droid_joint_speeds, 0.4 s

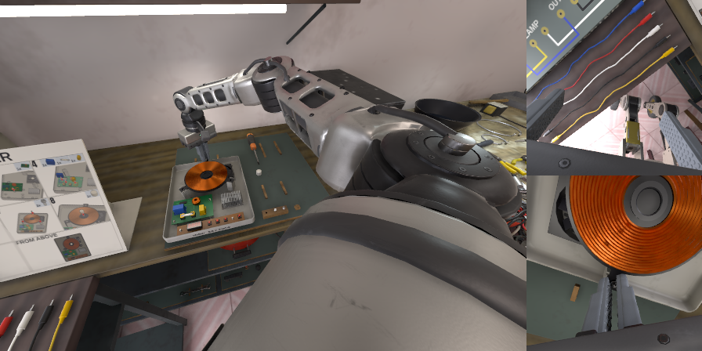R joints 92 36 -115 52 106 -73 17, 575 -334 874, 0 0 -100, 6 100 0, 8. L joints -29 130 34 107 123 -80 35, 403 295 1081, 0 0 -100, 0 -100 0, 110. Torso joints 411. Base. Head -52 45. Camera 90 -64 1286, 44 -56 -71, -79 -62 0

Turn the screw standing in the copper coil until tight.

[0.02, 0.00, -0.04, 0.01, 0.02, 0.02, 0.07, 0.88, 0.00, 0.00, 0.00, 0.00, 0.00, 0.00, 0.00, 0.00, 0.001, 0.000, 0.000, 0.000, 0.00, 0.00]
